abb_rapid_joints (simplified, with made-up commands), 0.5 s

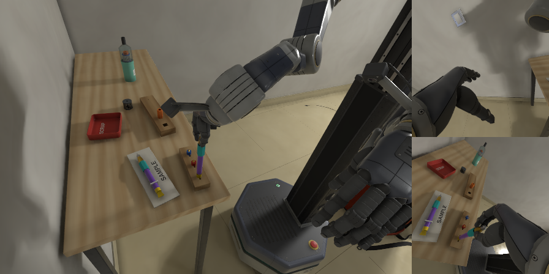R joints -48 69 25 22 -55 -113 123, 514 62 955, 1 -3 -100, 0 -100 3, 7, tips 15 35 124, 24 57 125, 6 58 125, -10 43 56, -22 41 51. L joints 33 -2 -1 141 9 -87 11, 377 331 1044, 34 -7 -94, -78 -58 -24, 96, tips 15 12 123, 21 -106 124, 4 -106 125, -13 -107 122, -28 -104 102. Torso joints 644. Base. Camera 629 454 1323, -23 -71 -66, -97 25 7
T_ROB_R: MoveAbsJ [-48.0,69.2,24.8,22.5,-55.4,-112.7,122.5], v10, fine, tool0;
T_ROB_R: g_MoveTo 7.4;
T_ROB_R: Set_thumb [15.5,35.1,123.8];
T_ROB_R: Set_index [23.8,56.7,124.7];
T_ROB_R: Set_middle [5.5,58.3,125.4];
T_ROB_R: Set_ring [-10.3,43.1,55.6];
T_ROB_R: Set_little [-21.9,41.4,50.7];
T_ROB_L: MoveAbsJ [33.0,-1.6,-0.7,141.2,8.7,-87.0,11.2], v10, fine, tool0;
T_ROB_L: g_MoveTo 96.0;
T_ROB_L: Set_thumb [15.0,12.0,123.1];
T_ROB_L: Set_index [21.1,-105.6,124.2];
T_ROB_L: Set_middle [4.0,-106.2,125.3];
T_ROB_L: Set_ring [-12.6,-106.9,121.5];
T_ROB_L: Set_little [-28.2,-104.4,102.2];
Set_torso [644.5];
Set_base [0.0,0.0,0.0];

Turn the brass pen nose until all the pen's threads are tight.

T_ROB_R: MoveAbsJ [-49.1,67.6,23.7,26.4,-55.7,-113.0,118.2], v40, fine, tool0;
T_ROB_R: g_MoveTo 13.1;
T_ROB_R: Set_thumb [15.4,31.7,124.3];
T_ROB_R: Set_index [23.7,60.3,125.1];
T_ROB_R: Set_middle [5.5,62.0,125.7];
T_ROB_R: Set_ring [-10.5,43.4,55.2];
T_ROB_R: Set_little [-21.3,40.9,51.1];
T_ROB_L: MoveAbsJ [33.1,-1.6,-0.7,141.2,8.8,-87.0,11.2], v10, fine, tool0;
Set_base [0.0,-0.3,0.0];
